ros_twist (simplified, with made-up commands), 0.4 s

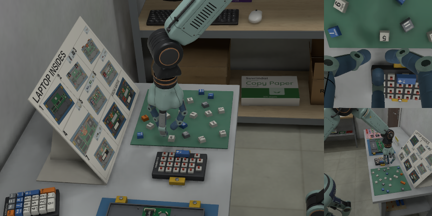R 536 129 67, 8 -6 -100, -82 56 -10, 23, tips 0 -20 147, 17 10 146, -17 10 146. Base. Camera 338 1250 960, 14 -80 -59, -99 -12 -8

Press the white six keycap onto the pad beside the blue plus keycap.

twist: {linear: {x: 0.117, y: -0.151, z: -0.034}, angular: {x: 0.17, y: 0.11, z: -1.60}}
gripper: {position: 0.026}
thumb: {thumb_x: 0.000, thumb_y: 0.000, thumb_z: 0.000}
index: {index_x: 0.000, index_y: 0.000, index_z: 0.000}
middle: {middle_x: 0.000, middle_y: 0.000, middle_z: 0.000}
cmd_vel: {linear: {x: 0.000, y: 0.000}, angular: {z: 0.000}}
